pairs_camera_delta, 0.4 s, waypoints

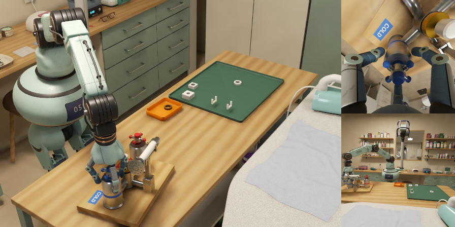R -176 199 1334, 3 84 54, 99 5 -13, 62, tips 0 -39 147, 34 20 147, -34 20 147. Base. Camera 996, -2 -84 -54

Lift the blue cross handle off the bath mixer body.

position x=+0 y=+0 z=+0 grip=-24 thumb thumb_x=+0 thumb_y=+12 thumb_z=-2 index index_x=-13 index_y=-8 index_z=-3 middle middle_x=+12 middle_y=-7 middle_z=-3 | base forward=+0 left=+0 turn_left=+0.0
